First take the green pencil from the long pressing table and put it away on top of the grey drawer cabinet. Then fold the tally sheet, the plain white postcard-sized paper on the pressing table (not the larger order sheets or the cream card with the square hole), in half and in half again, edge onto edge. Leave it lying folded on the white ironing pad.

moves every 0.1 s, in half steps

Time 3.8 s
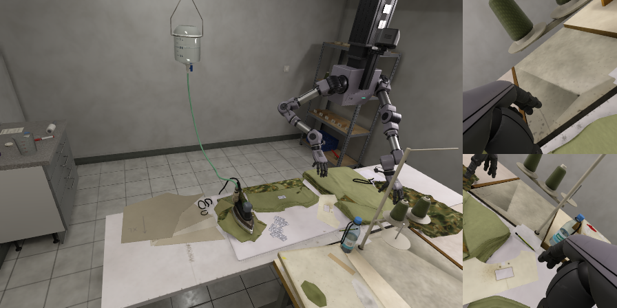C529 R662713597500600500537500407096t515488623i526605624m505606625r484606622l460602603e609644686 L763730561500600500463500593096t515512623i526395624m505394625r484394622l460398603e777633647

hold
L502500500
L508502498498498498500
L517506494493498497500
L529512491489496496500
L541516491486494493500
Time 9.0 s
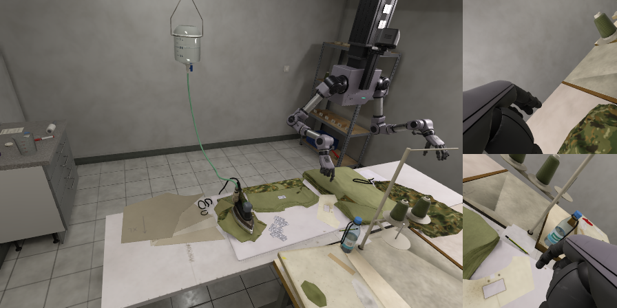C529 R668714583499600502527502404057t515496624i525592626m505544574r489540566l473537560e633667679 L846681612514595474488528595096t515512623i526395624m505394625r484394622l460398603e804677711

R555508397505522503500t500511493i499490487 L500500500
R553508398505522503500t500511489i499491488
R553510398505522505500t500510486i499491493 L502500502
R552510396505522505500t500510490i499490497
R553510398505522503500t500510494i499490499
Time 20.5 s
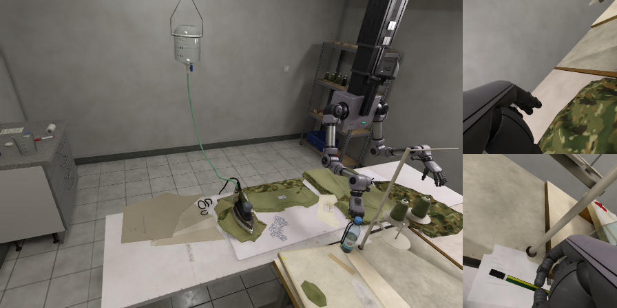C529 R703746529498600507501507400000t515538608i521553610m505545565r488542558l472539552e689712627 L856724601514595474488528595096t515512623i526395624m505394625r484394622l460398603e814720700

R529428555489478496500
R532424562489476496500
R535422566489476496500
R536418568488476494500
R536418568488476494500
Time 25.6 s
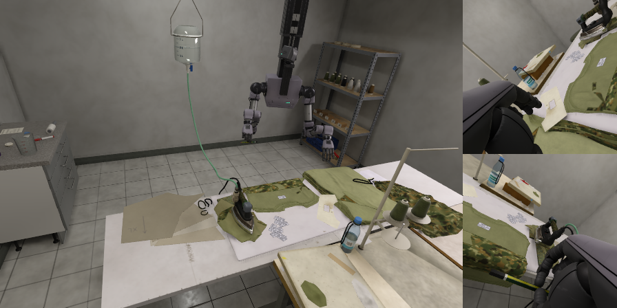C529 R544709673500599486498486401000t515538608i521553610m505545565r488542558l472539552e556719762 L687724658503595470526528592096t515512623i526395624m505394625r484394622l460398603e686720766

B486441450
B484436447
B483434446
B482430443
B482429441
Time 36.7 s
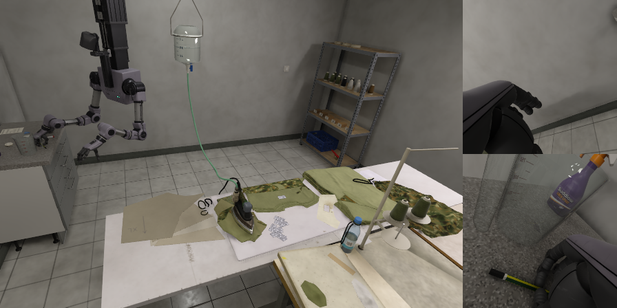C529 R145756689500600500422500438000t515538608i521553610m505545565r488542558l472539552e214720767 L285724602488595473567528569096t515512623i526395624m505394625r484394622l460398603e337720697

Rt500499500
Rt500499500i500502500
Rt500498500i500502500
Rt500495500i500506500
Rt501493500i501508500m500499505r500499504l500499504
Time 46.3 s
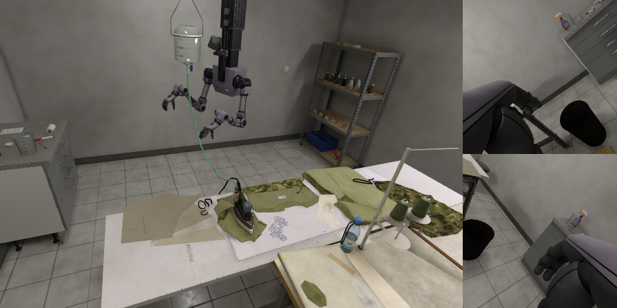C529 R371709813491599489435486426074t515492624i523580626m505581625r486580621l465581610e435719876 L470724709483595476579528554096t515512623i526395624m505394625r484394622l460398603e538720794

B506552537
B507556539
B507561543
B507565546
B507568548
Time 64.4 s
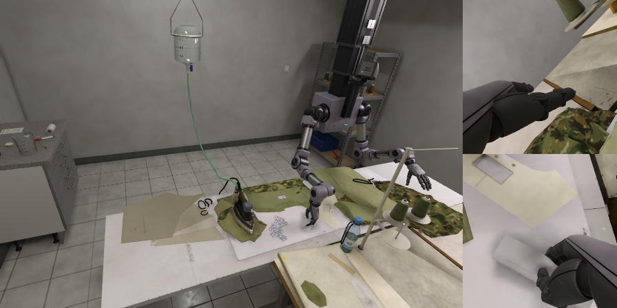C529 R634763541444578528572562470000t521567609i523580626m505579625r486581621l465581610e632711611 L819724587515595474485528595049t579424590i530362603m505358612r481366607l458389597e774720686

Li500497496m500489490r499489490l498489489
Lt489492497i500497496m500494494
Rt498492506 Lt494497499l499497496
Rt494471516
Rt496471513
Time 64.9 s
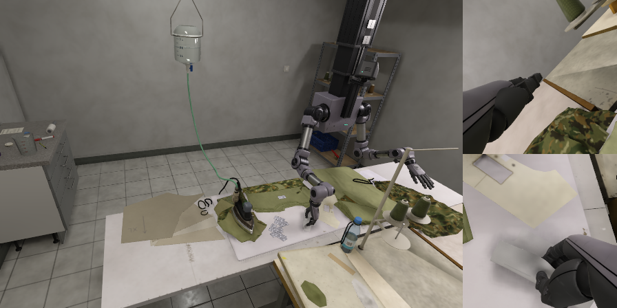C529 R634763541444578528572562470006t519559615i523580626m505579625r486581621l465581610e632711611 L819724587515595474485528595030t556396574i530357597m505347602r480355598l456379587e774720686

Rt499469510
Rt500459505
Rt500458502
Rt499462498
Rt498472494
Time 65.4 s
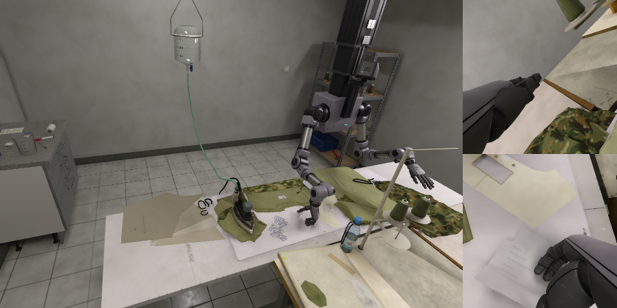C529 R634763541444578528572562470064t517501626i523580626m505579625r486581621l465581610e632711611 L819724587515595474485528595030t556396574i530357597m505347602r480355598l456379587e774720686

hold
Rt499491497
hold
hold
hold
R497494503500500498500 L487512495502514498500
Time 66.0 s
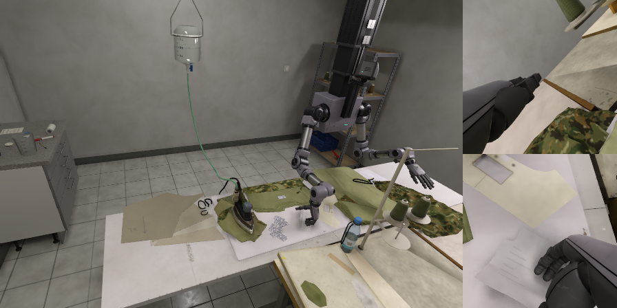C529 R634763541444578528572562470081t515484621i523580626m505579625r486581621l465581610e632711611 L819724587515595474485528595030t556396574i530357597m505347602r480355598l456379587e774720686

R497484503498500492500 L473524490503530495500
R494478501496500491500 L466530487503536495500
R494476501496500491500 L468530487503538495500
R494474501495500485500 L470528486505538495500
R494470501491500477500 L471528488505536495500
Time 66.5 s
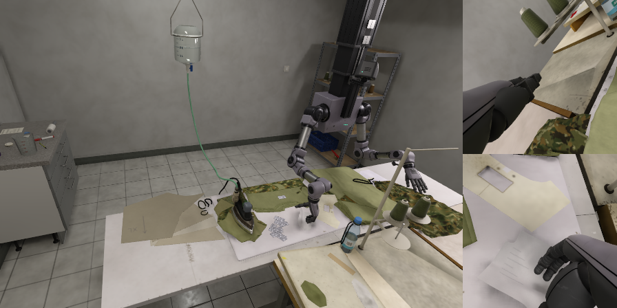C529 R633758542451584525578555468081t515484621i524580626m505580625r486581621l465581610e624709613 L811731584511596473516525596030t556396574i530357597m505346602r480355598l456379587e774720685

R490466502488500474500 L466528487503536495500
R489464505490500474500 L466530487503536495500
R485468505490500472500 L468530487503536495500
R479472507490500472500 L470528484503536495500
R469482509490498472500 L468528487503536495500
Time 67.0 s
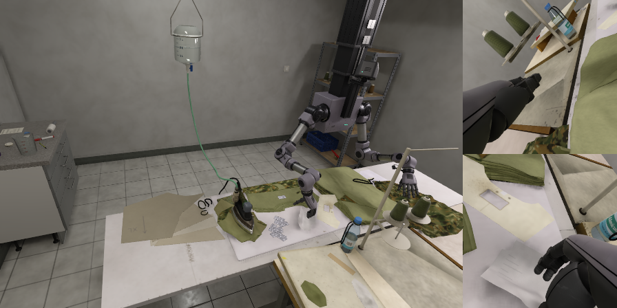C529 R631750542472595516588532465081t515484621i524581626m505580625r486581621l465581610e601699619 L803738580507596473547520586030t556396574i530357597m505346602r480355598l456379587e774719680

R461494511490496474500 L468528487505536495500
R448504516488494472500 L468528487505536495500
R436510518488494472500 L468528487505536495500
R428512518488494474500 L466530487503536495500
R428512518486494474500 L468528485503536495500
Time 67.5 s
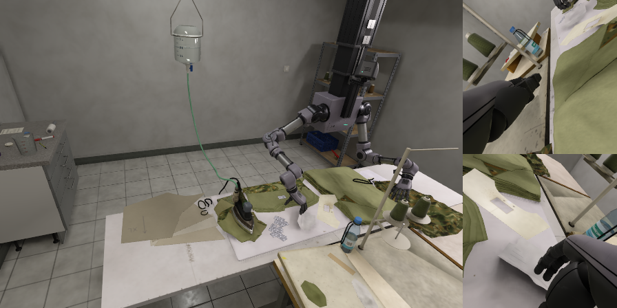C529 R618751546495600505594507468082t515484621i524581626m505580625r486581621l465581610e578676623 L794746577504597475574514566030t556396574i530357597m505346602r480355598l456379587e772717671

R432512517486494474500 L470528484505536495500
R434512515488494476500 L472526486505534495500
R459506509493496485500 L482518492503520497500
R487502505
L502500502500500500500
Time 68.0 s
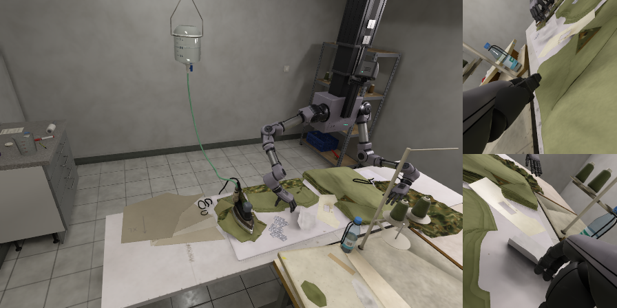C529 R606753549510599497595490472082t515484621i524581626m505580625r486580621l465581610e574665623 L788751575501597477587510549030t556396574i530357597m505346602r480355598l456379587e770714663

hold
Rt500501501
Rt515507502i501510499m500505501r500501500
R500500500t547539499i503529494m500521502r499512501l499504499
Rt560570482i505548484m500543497r497535496l498512497 L500500500
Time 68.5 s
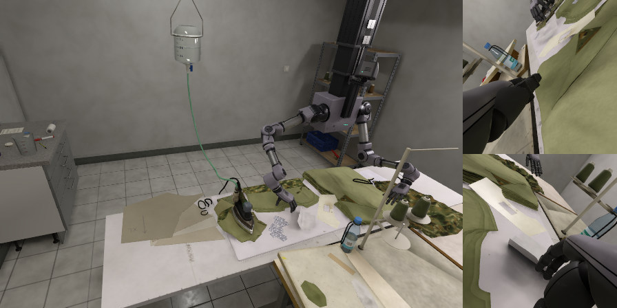C529 R606753549510599497595490472081t533493624i525591625m505587626r486583622l465581609e574665623 L789751575501597477587510549030t556396574i530357597m505346602r480355598l456379587e770714663

Rt542592461i505549475m500560482r495553484l494528488
Rt499587454i503530482m500547480r495546480l492535479
Ri501512490r497525485
Ri501507493m500510491r499510491
Rt489507497m500507493r499507493l499505494
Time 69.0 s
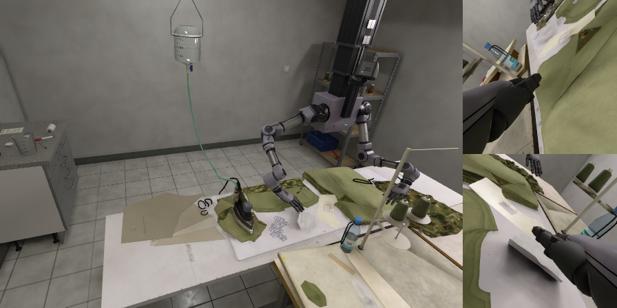C529 R606753549510599497595490472028t562601576i530639602m505648607r481639603l456619589e574665623 L789751575501597477587510549030t556396574i530357597m505346602r480355598l456379587e770714663

Rt494503499l499503497
R504500499t496502499 B500499499
R508500498 B499498498
R514500499500498498500l500500499 B499496497
R518500500l500501498 B499494496
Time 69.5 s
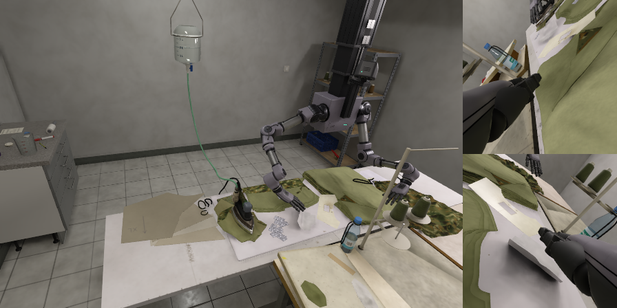C529 R606753549510599497595490472030t556604574i530643597m505653602r480645598l456622585e573666623 L788751574501597477587510548030t556396574i530357597m505346602r480355598l456379587e769714662

R524500499500498500500 B500492495
R528500496l500501498 B500491494
R534500496500498500500 B499489493
R538500498500496500500 B498488492
R541500499500496500500 B498487492
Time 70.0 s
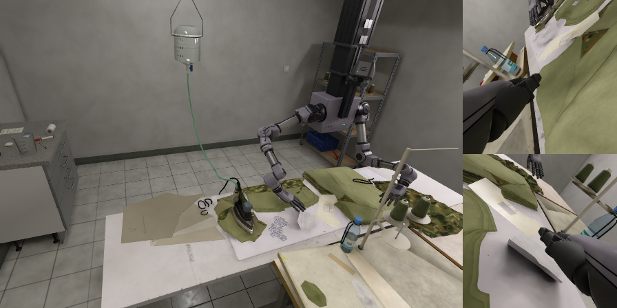C529 R606753549510599497595489472030t556604574i530643597m505653602r480645598l456620588e568671625 L780751570501597477588510546030t556396574i530357597m505346602r480355598l456379587e764714659

R547500498500496500500 B499486491
R548500495500496500500 B499485490
R550500495500496500500 B498484489
R552500496500494500500 B498483489
R553500498 B498483489
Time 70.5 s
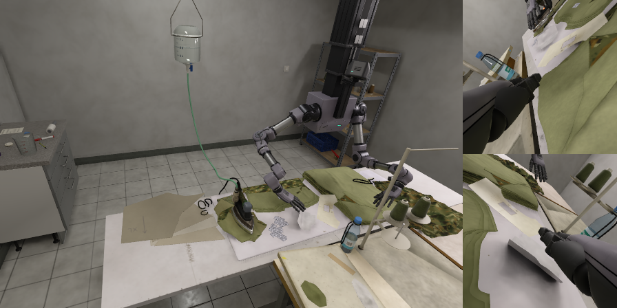C529 R606753549510599498595490472030t556604574i530643597m505653602r480645598l456620588e563680629 L768751565500597477590510543030t556396574i530357597m505346602r480355598l456379587e755714654

R556500496498496500500 B498483488
R554500496498496500500 B498483488
R553500498500494498500 B499483489
R553500498 B499483489
R550500495500496500500 B498484489
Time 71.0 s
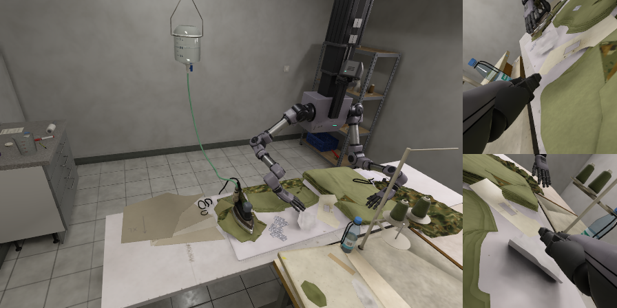C529 R606753549510599497595489472030t556604574i530643597m505653602r480645598l456620588e560691632 L754751560499597477591510539030t556396574i530357597m505346602r480355598l456379587e745714649

R551500497500496500500 B498485489
R547500498500496500500 B499486491
R544500496500496500500 B499487491
R540500495500496500500 B499488492
R533500499 B499489493
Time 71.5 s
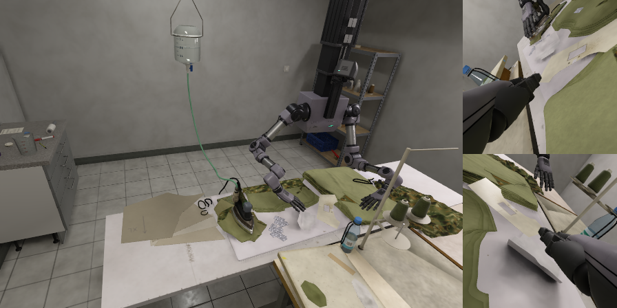C529 R606753549510599497595489472030t556604574i530643597m505653602r480645598l456620588e561700633 L743751555498597477593510536030t556396574i530357597m505346602r480355598l456379587e737714646

R531500499500498500500 B499490494
R524500499500498500500 B499492494
R520500498500498500500 B499494495
R515500501 B499495497
R508500500
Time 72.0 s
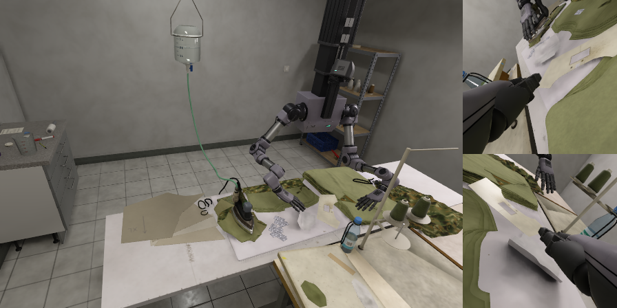C529 R606753549510599497595489472030t556604574i530643597m505653602r480645598l456621587e562704634 L737751554498597477593510534030t556396574i530357597m505346602r480355598l456379587e733714644

hold
R504500501 B500499499
R511500502500498500500 B501497498
R513500501 B501495497
R518500498 B500494496
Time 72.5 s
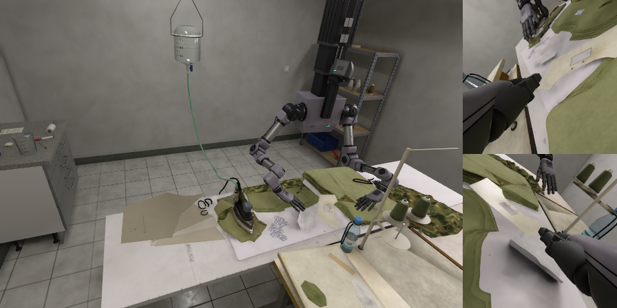C529 R606753549510599497595490472030t556604574i530643597m505653602r480645598l456621587e562706634 L735751553498597477593510534030t556396574i530357597m505346602r480355598l456379587e731714643

R524500499500498500500 B500493494
R529500502 B501491493
R533500501500496500500 B501489493
R537500500500496500500 B501487492
R542500503500496500500 B501486491
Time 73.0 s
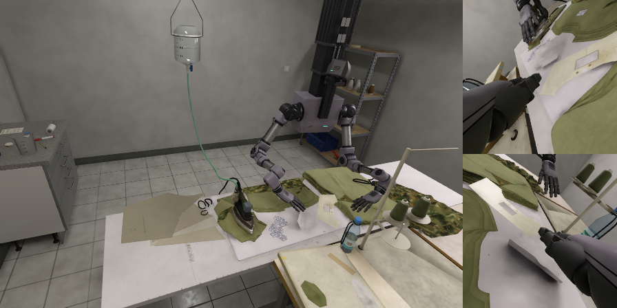C529 R606753549510599497595489472030t556604574i530643597m505653602r480645598l456621587e564710634 L727751550497597477594510532030t556396574i530357597m505346602r480355598l456379587e726714640

R544500503500496500500 B501486490
R547498500500496500500 B500485490
R551500501500496500500 B500484489
R550500503500496500500 B501483489
R549500501500496500500 B501483488
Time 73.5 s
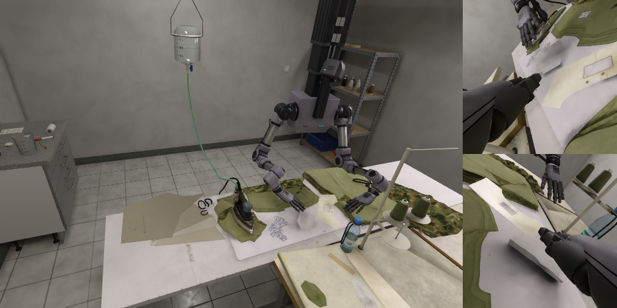C529 R606753549510599497595489472030t556604574i530643597m505653602r480645598l456621587e568716634 L715751545496597477595510528030t556396574i530357597m505346602r480355598l456379587e717714635

R553500500500496500500 B501483488
R556500502500494500500 B501483488
R552500503 B501484489
R551500501500496500500 B501484489
R549500501500496500500 B501484489
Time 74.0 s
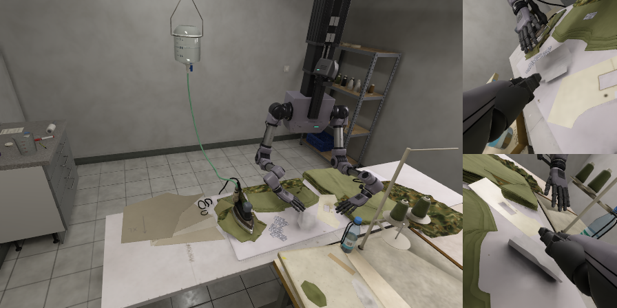C529 R606753549510599497595489472030t556604574i530643597m505653602r480645598l456621587e574720634 L701751540495597477597510524030t556396574i530357597m505346602r480355598l456379587e707714631

R548500502500496500500 B501484489
R543500501500496500500 B501485490
R541500501500496500500 B501487491
R539500501500496500500 B501488492
R533500503 B501489493
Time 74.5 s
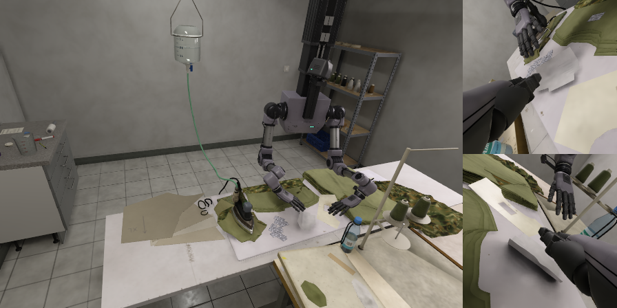C529 R606753549510599497595489472030t556604574i530643597m505653602r480645598l456621586e579721633 L689751537494597478597510521030t556396574i530357597m505346602r480355598l456379587e698714627

R527500502500498500500 B500491494
R523498501500498500500 B500492494
R520500500500498500500 B500494495
R514500499 B501496497
R508500498 B500498499
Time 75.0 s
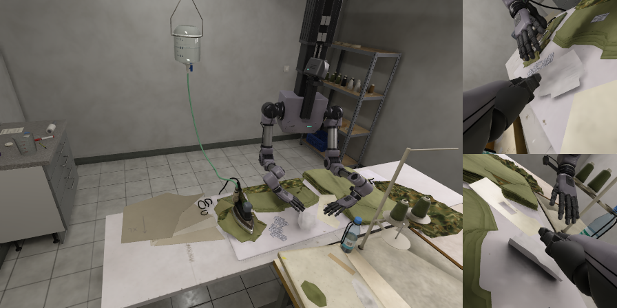C529 R605753549510599497595490471030t556604574i530643597m505653602r480645598l456622586e580721633 L683751535494597478598510519030t556396574i530357597m505346602r480355598l456379587e693714625

R506500501
hold
hold
hold
R483512514507494496500 L489522505500502500500
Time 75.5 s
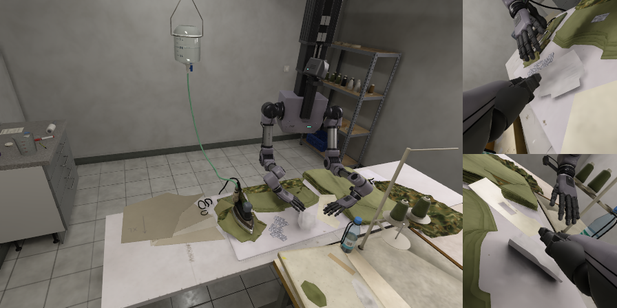C529 R606753549510599497595489471030t556604574i530643597m505653602r480645598l456622586e581721633 L683751535494597478598510519030t556396574i530357597m505346602r480355598l456379587e693714625

R467528526515486493500l500501498 L476546510500506500500
R458538532519482492500 L464560512500506500500
R464540524516484490500 L467556509500506500500
R481544515511488493500 L476552510500506500500
R491546506503494497500l500502498 L481550508
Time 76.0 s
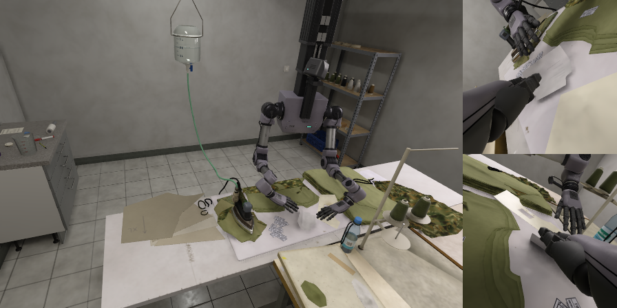C529 R598762556516598511597486482030t556604574i530643597m505653602r480645598l456621587e569720631 L676764538493597478598511514030t556396574i530357597m505346602r480355598l456379587e688715626

R502544500500496500500 L485548507
R505544495500496500500 L489546505
R510536490500494500500l500502498 L492538502
R513526487498494500500 L498528498
R519520485498494500500l500501498 L500522500
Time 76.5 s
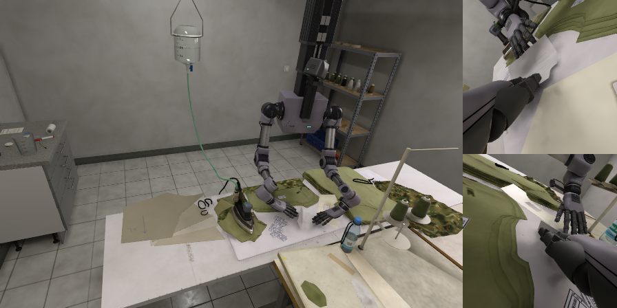C529 R600772554516598512598486487030t556604574i530643597m505653602r480645598l456623585e572719628 L673775539493597478599511513030t556396574i530357597m505346602r480355598l456379587e686715626

R522518487500492500500 L502522502
R521512485500492500500 L500514500
R521502483500492500500l500501499
R517498486500494500500 Lm500501501
R520494487500494500500l500501499 L500504502i500502503
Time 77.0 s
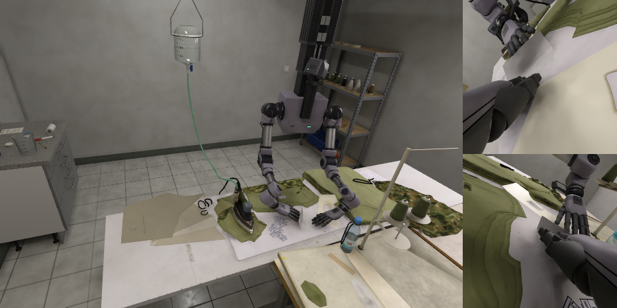C529 R605775551515598513599486493030t556604574i530643597m505653602r480645598l456622586e577717621 L673778539492597478598511513031t556396574i531355595m505346601r480355598l456379587e687715626

R517492492l500501498 Li500503504
R517488494 Lm500502502
R516486496 Li499504504
R515486495l500501499 Li499504505
R515490495
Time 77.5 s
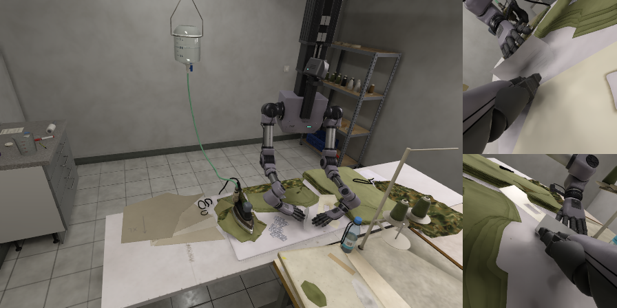C529 R610772548515598513599486495030t556604574i530643597m505653602r480645598l456621587e580716619 L673778539491597478598512513031t556396574i530355595m505346601r480355598l456379587e687715626

R517494494l500502498 Li499504505
R517500494l500502498 Li499505505
R513506495 Lm500501502
hold
Li499505506l500499499
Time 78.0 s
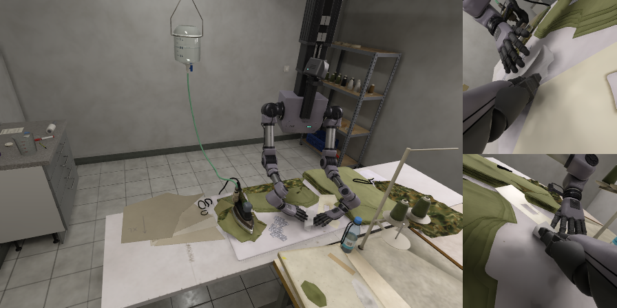C529 R613772547515598513599486495030t556604574i530643597m505653602r480645598l456623585e583715617 L673777539491597478598512513030t556396574i530356595m505346602r480355598l456379587e687715626

hold
Li499506506l500499498
Li499506506l500498498
hold
Ll500499499
